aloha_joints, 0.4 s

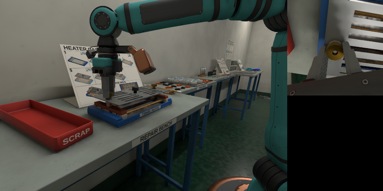R joints -63 6 94 0 79 -167, 363 586 93, 0 0 -100, 76 -65 0, 27. Camera -136 673 217, 89 -39 -25, -40 -92 3
[-1.095, 0.108, 1.648, 0.001, 1.384, -2.911, 0.24]

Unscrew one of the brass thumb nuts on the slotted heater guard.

[-1.096, 0.109, 1.644, -0.004, 1.388, -2.415, 0.38]
